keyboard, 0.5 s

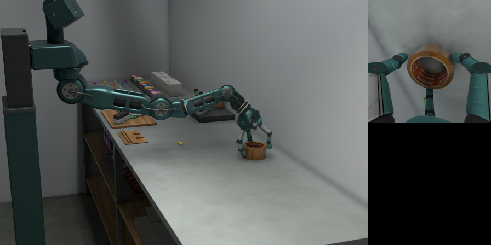R 278 684 2070, 21 98 6, -91 17 39, 104, tips 0 -61 153, 52 30 153, -52 30 153. Base. Camera 1526, 0 27 96, 100 0 0

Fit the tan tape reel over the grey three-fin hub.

> x10 thumb 0 6 0 index -7 -4 -1 middle 7 -4 -1
